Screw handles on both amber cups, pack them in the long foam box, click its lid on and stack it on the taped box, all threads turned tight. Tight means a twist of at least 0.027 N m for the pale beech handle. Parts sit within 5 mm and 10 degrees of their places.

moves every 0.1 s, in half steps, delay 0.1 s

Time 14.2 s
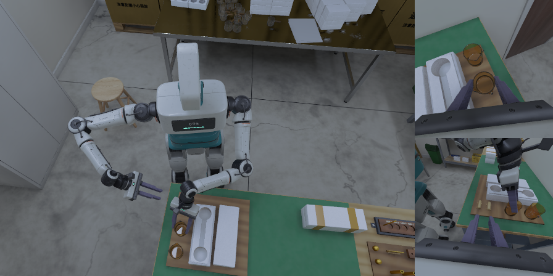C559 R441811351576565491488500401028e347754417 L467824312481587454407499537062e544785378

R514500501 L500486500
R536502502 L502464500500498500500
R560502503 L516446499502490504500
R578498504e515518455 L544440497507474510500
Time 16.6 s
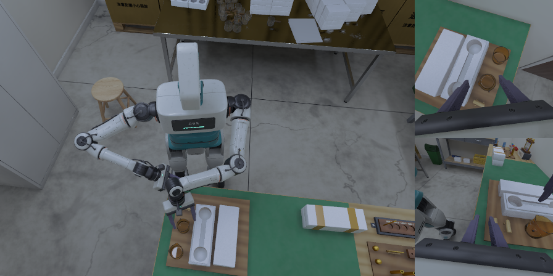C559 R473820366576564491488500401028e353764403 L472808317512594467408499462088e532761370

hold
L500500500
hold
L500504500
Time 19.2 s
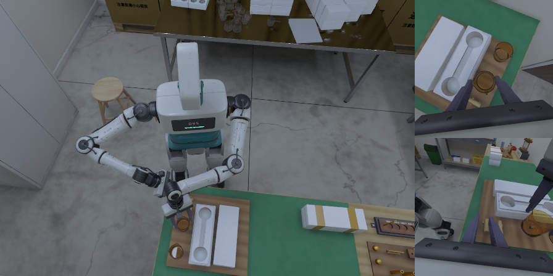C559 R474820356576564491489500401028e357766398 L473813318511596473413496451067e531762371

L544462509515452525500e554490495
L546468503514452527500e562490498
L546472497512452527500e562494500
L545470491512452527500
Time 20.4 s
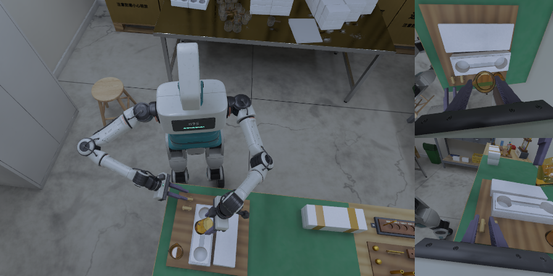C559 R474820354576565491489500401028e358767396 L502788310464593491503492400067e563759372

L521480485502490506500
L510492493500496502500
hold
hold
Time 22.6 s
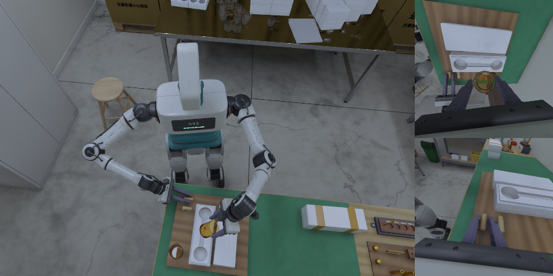C559 R477834354576564491488500401024e361773394 L506783306459591490511494401067e565756372

hold
R500500500500500500496
hold
R500498500498500500496
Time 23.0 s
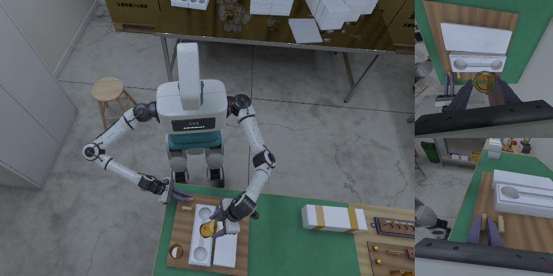C559 R477834354576564491488501401016e361773394 L506783306459591490511494401067e565756372

R498480496496498502500
R496458492490496503500e494474496
R491440475473486510500
R488430459459478518500
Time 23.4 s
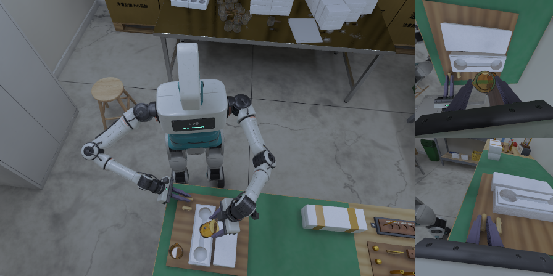C559 R477829353575565490489496401015e361771394 L506783306459591490511494401067e565756372

R489424447451474519500
R493424442449474521500
R498424436447474521500
R500424434447474521500
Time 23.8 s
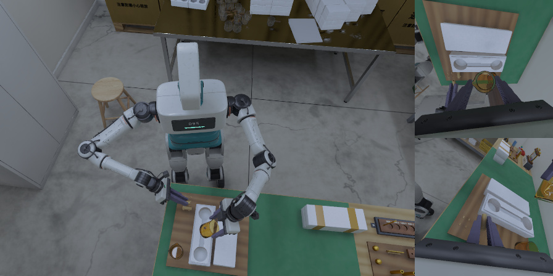C559 R474814342568570479510462408015e361764390 L506783306459591490511494401067e565756372

R502422434449472521500
R508420432449472521500
R514422433449474519500
R518422435447476519500e524470471
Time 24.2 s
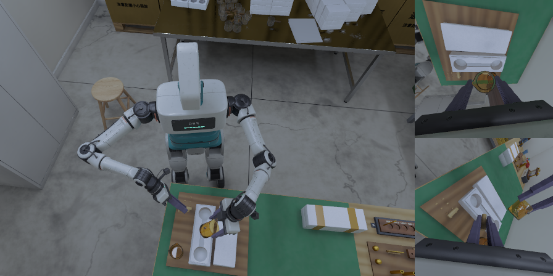C559 R475796327563569465536434434015e365758383 L506783306459591490511494401067e565756372

R522422437447474521500e528468470
R528426439447474521500e528472472
R533436446449474519500
R539446454453476517500
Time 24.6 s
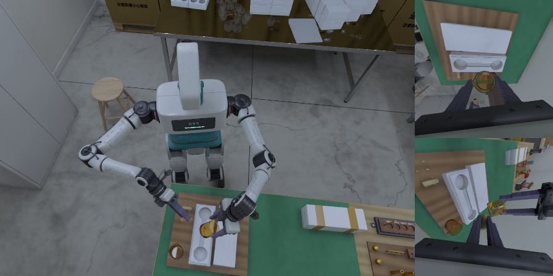C559 R480780314561562451557422472015e371752377 L506783306459591490511494401067e565756372

R544464466459480516500
R543484476465484514500
R537502486478490507500
R528516496492496502500
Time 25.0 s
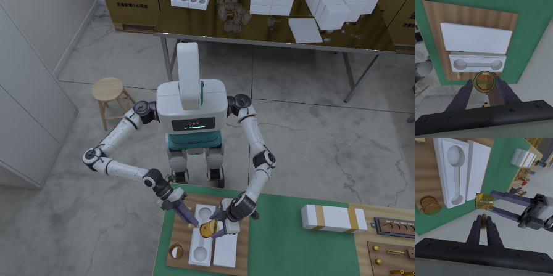C559 R489772306562553443568427507015e378750371 L506783306459591490511494401067e565756372

R516514501498498500500
hold
R500500502500500500500
hold
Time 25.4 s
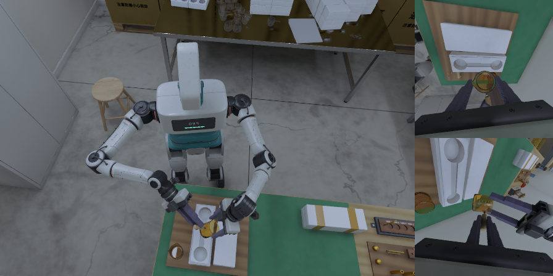C559 R493774305563551442569428511015e381751370 L506783306459591490511494401067e565756372

R500500500
R502502500
R502504500500500498500
hold
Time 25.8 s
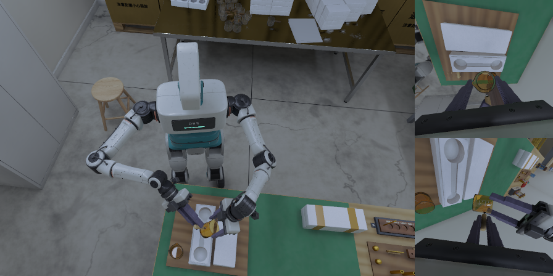C559 R493774305563551442569428511015e381751370 L506783306459591490511494401067e565756372

hold
hold
R504502502500498498500
R508506502504500496500
R506506500512510497500
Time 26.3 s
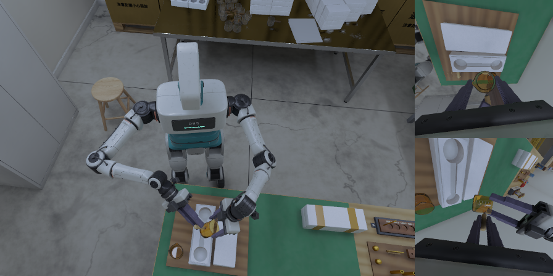C559 R494774305564551442568427511015e381752370 L506783306459591490511494401067e565756372

R504502500522520501507
R502498500526524501506
R502498500526522501500
R498498500516514501500
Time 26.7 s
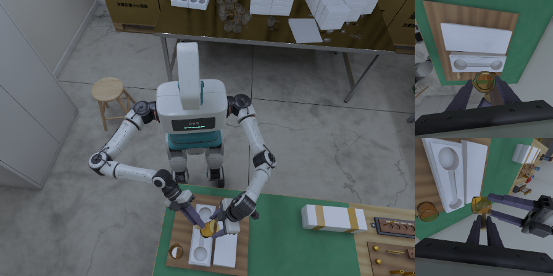C559 R494775305557559442568427492015e386750367 L506783306459591490511494401067e565756372

R496496500
R494496502
R496496500
hold
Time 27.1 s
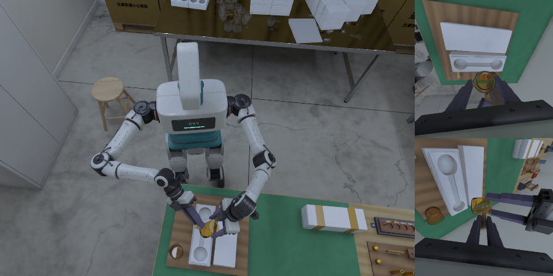C559 R494775305553563444568428483015e388748366 L506783307458590490510494401067e565756372

hold
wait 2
R500500500
R502502500500500498512
hold
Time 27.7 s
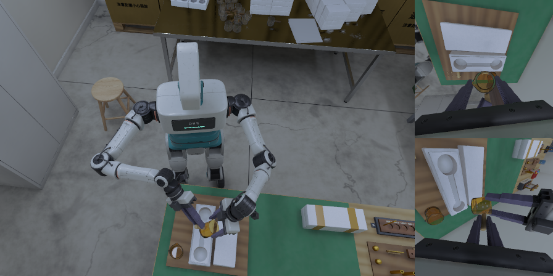C559 R494775305553563444567428483015e388748366 L506783306459591490511494401067e565756372

hold
hold
R500500500502498500500
R502504498516482497500
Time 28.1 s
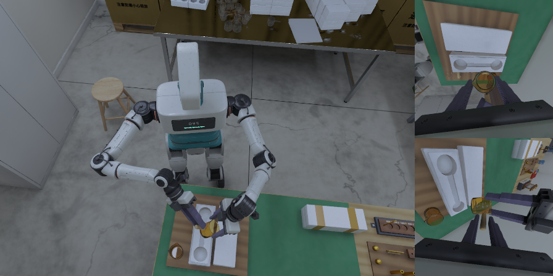C559 R494775305554563444567428483027e388748366 L506783306459591490511494401067e565756372

R500504496532466494500
R498500496541458490500
R500498498543456488500
R502498502539456488500
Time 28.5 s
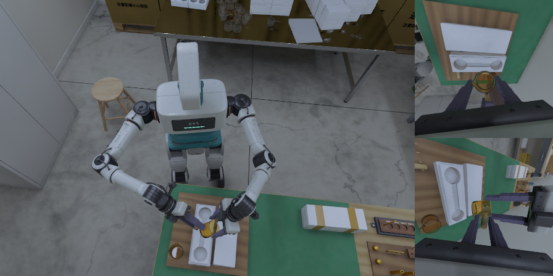C559 R494775304567570475568429482027e389749365 L506783306459591490511494401067e565756372

R500496502533462490483
R500496502520478493500
hold
hold
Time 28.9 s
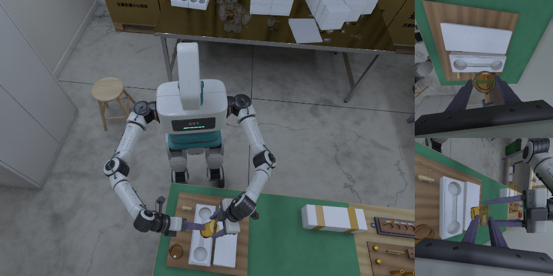C559 R494775305574567506567428483027e402750360 L506783306459591490511494401067e565756372

hold
hold
R498502498504506500500
R498500498534532504494
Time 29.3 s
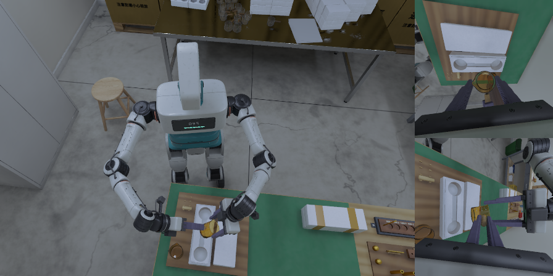C559 R494775305574567505567428482016e402750360 L506783306459591490511494401067e565756372

R498500498564558506500
R500500500578572504500
R500500500582576505500
R498500500582574507500
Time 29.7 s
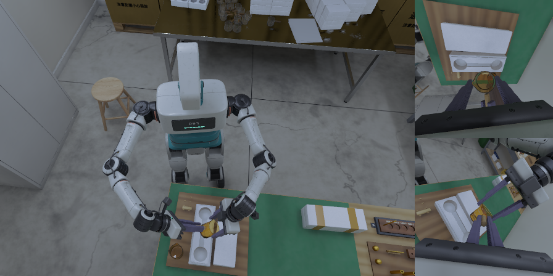C559 R494775305574567505548452427016e402749360 L506783306459591490511495401067e565756372

R500500500582574507500
R500500500582574505500
R500500500582574505500
R498500500582574507500
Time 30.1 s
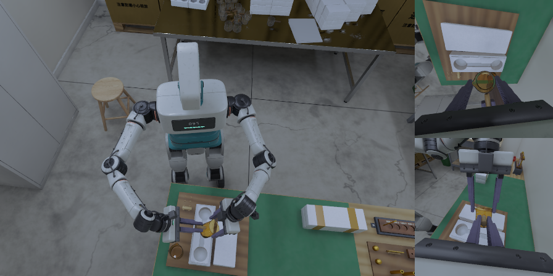C559 R494775305574567505498510400016e401747361 L506783306459591490511495401067e565756372

R500500500582576507500
R500500500582576505500
R500500502582574505500
R500500502582574507500e498480502
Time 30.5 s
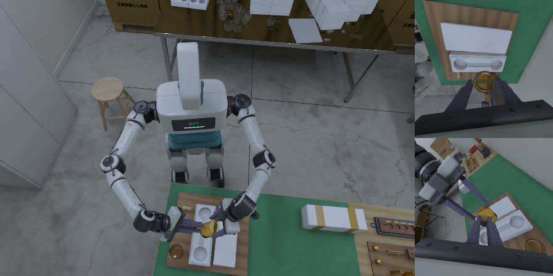C559 R494775305574567505449561440016e401744361 L506783307459591490511494401067e565756372

R500498500582574507500
R500498500582574507500
R500500500582574507500
R500498500582576507500
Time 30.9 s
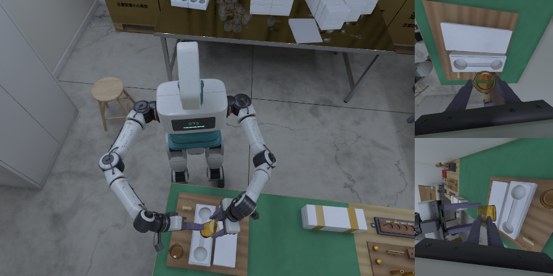C559 R494775305574567505433572519016e400740361 L506783306458590490511494401067e565756373

R500498502582576507500
R500498502582574505500e500476504
R500500500582574505500
R500500500582574507500
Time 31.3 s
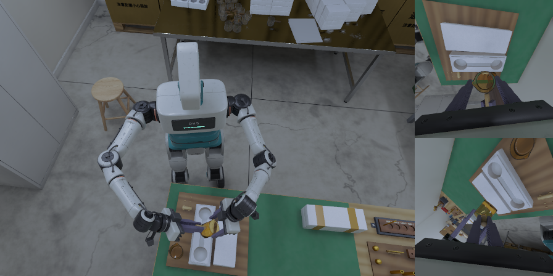C559 R494775305574567505462535586016e400736362 L506783307458590490511494401067e565756373

R500498500582574507500
R500500502582574507500
R500500500576570506511
R500500500548542503500
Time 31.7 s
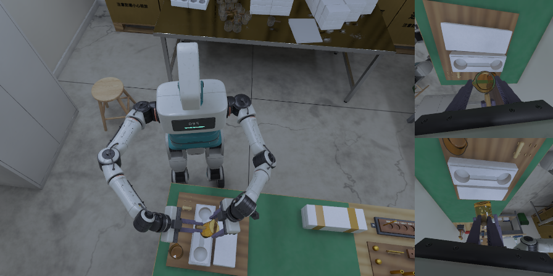C559 R494775305574568505516476596016e400732363 L506783306459591490511494401067e565756372

R500498500516514501500
R498500500502502500500
hold
hold
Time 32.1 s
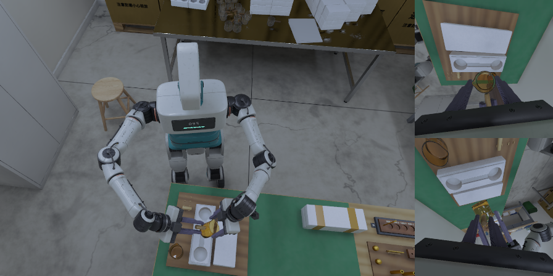C559 R494775305574567505528463589027e401730363 L506783306459591490511494401067e565756372

R500500500494494500500
R500500500466468498500
R500500502436440496500
R500500500422428496500
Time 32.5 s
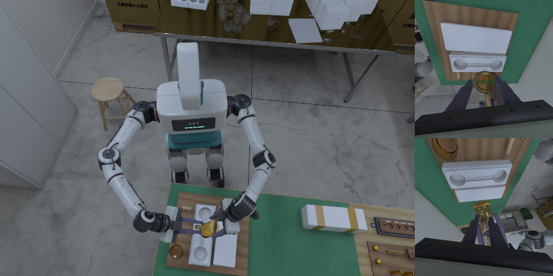C559 R494775305574568505512480597027e401731363 L506783306459591490511494401067e565756372

R500500500418426493500
R500500500418426493500
R500500500418426493500
R500500500418426495500
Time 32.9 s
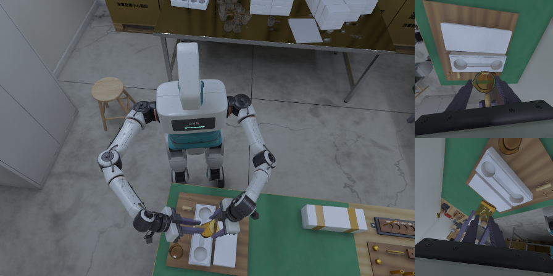C559 R494775305574567505459539583027e400736362 L506783306459591490511494401067e565756372

R500500500418426495500
R502500500418424493500
R500500500418424493500
R500500500418426495500
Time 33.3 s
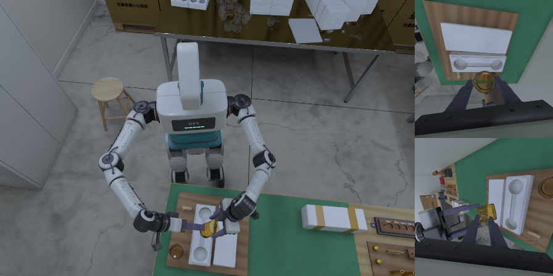C559 R494775305574567505433573514027e400740361 L506783306459591490511494401067e565756372

R500500500418426495500
R502500500418424493500
R500500500420426493500
R500500500418426495500e500508500
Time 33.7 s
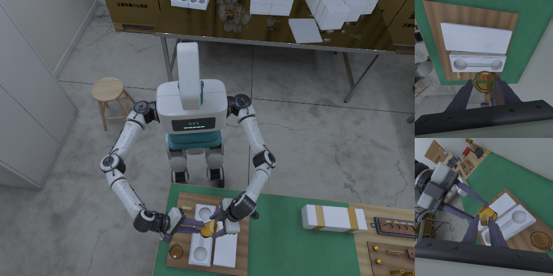C559 R494775305574567505451559436027e401744361 L506783306459591490511494401067e565756372

R500500502418424495500
R500500500418424493500
R500500500420426493500
R500500500418426495500
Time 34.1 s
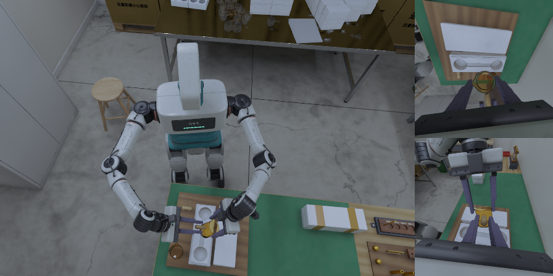C559 R494775305574567505501506400027e401746361 L506783306459591490511494401067e565756372

R500500500418426495500
R500500500418424493500
R500500500418424493500
R500500500418426495500
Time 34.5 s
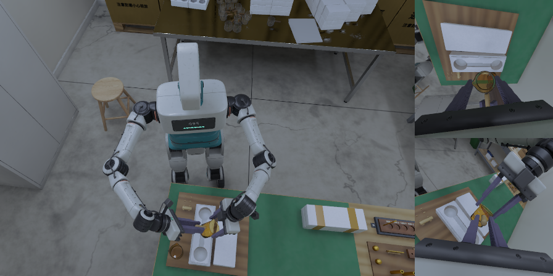C559 R494775305574567505551449431027e402749360 L506783306459591490511494401067e565756372

R502498500418426495500
R500500500418426495500
R500502500424430496500
R500500500454456497500
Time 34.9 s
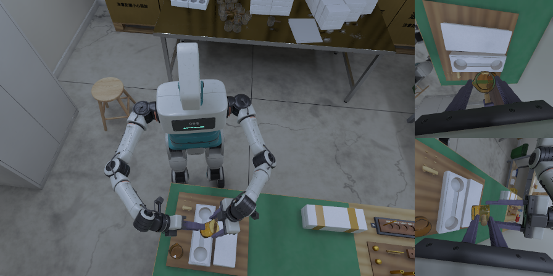C559 R494775305574568505567426506027e403752360 L506783306459591490511494401067e565756372

R500500500484484499500
hold
hold
R500500500500500500484
hold
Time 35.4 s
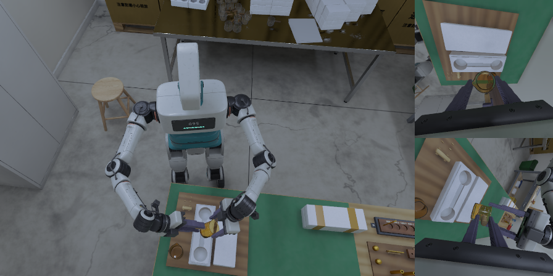C559 R494775305574568505565428525027e403752360 L506783306459591490511494401067e565756372

hold
hold
hold
hold
R500500500506506500494
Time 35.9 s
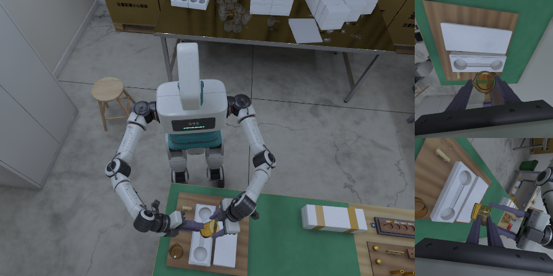C559 R494775305574568505565428525016e403752360 L506783306459591490511494401067e565756372

R500500500534532502500
R500500500564560504500e490484501
R500500500580572505500
R500498500582574505500
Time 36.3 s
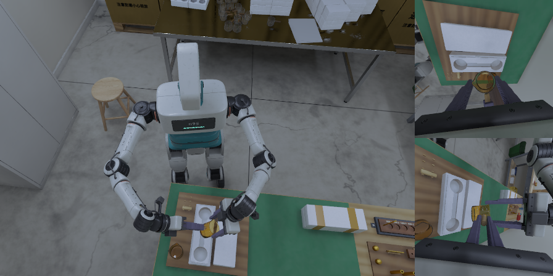C559 R494775305574567505567428481016e402751360 L506783306459591490511494401067e565756372

R500500500582574507500
R500500502582574507500
R500500502582574505500
R500500500582574505500
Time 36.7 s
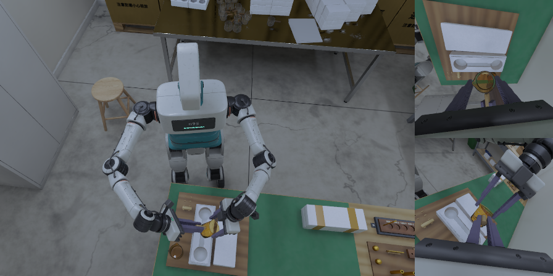C559 R494775305574567505538465414016e402748360 L506783307459591490511495401067e565756372

R500500500582574507500
R500500500582576507500
R500500500582576507500
R500500500582574505500
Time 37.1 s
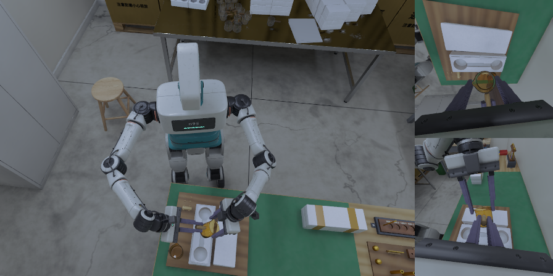C559 R494775305574568505484525404016e401746361 L506783306459591490511495401067e565756372

R500498500582574505500
R500500500582574507500
R500498500582574507500
R500500500582576505500
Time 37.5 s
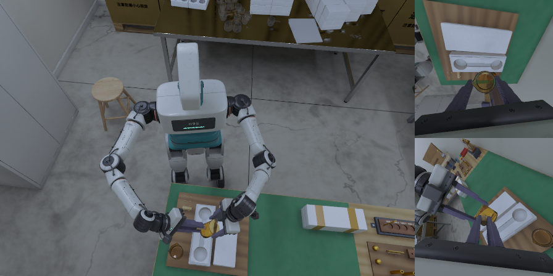C559 R494775305573568505440568457016e401743361 L506783306459591490511494401067e565756372

R500500500582576505500
R500498500582574505500
R500498500582574507500e502478502
R500498500582574507500
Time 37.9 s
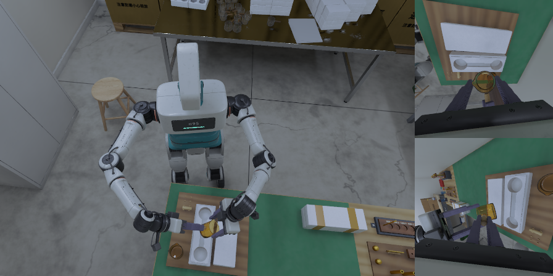C559 R494775305574567505436567539016e400740361 L506783306459591490511494401067e565756372

R500500500582574505500
R500500500582576505500
R498500500582574507500
R498500502582574507500
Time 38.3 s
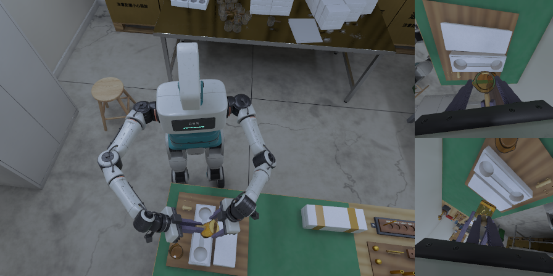C559 R494775305574567505475521594016e400736362 L506783306459591490511494401067e565756372

R500500500582574507500
R500500500576568506511e508472504
R500498500548542503500
R500498500518516501500
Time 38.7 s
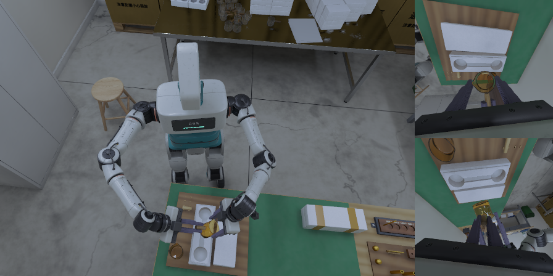C559 R494775305574567505525466591016e401731363 L506783306459591490511495401067e565756372

hold
R498502502494494502500
R500502502464468498500
R500500500434440494500
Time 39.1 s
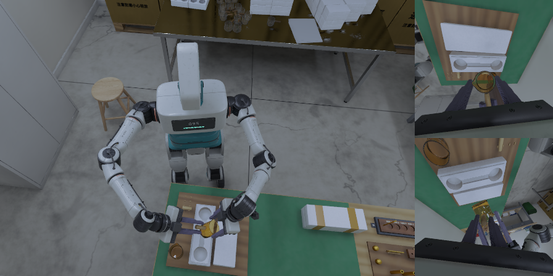C559 R494775305573568505524468592027e401730363 L506783306459591490511494401067e565756372

R500500500422428496500
R500500500418426495500
R500500500418424495500
R500500500418424493500
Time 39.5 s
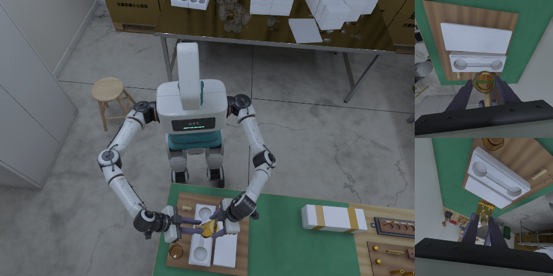C559 R494775305574568505471525592027e400734362 L506783306459591490511494401067e565756372

R500500500418426493500
R500500500418426493500
R500500500418426495500
R500500500418426495500
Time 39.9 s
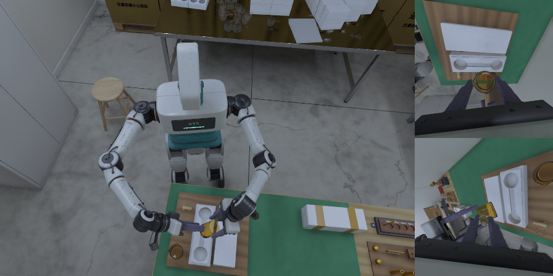C559 R494775305574567505435568534027e400739362 L506783306459591490511494401067e565756372

R500500500418424493500
R500500500418424493500
R500500500418426495500
R502500500418426495500
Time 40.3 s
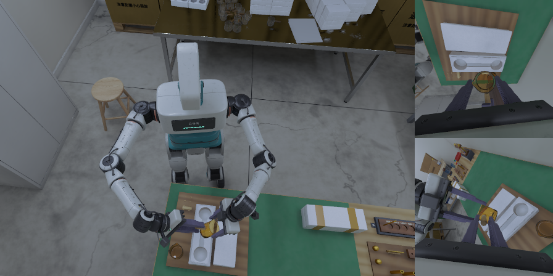C559 R494775305574567505442567453027e400743361 L506783306459591490511494401067e565756372

R502500500420426493500
R500500500420426493500
R500500500418426495500
R500500500418424495500
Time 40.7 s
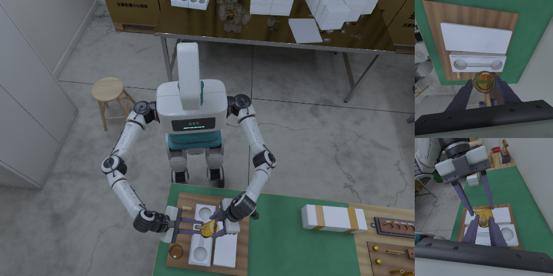C559 R494775305574567505487521403027e401746361 L506783306459591490511494401067e565756372

R500500502418424495500
R500500500418426493500e498506498
R500500500418426493500
R500500500418424495500
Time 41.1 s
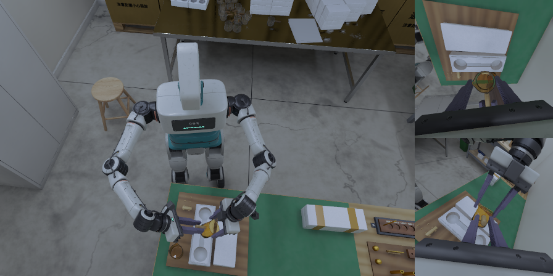C559 R494775305574567505540462417027e401748360 L506783306459591490511494401067e565756372

R500500500418424495500
R500500500420426495500
R500500500420426493500
R500500500424430494500
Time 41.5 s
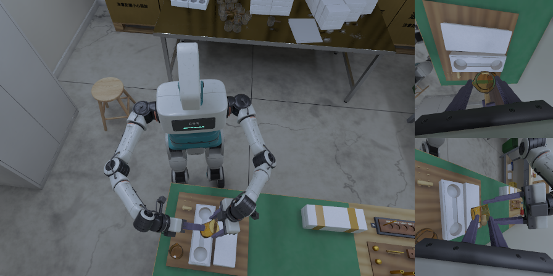C559 R494775305574568505567428485027e403751360 L506783306459591490511494401067e565756372

R500500500452456497500
R500500500482484499500
R500500500
hold
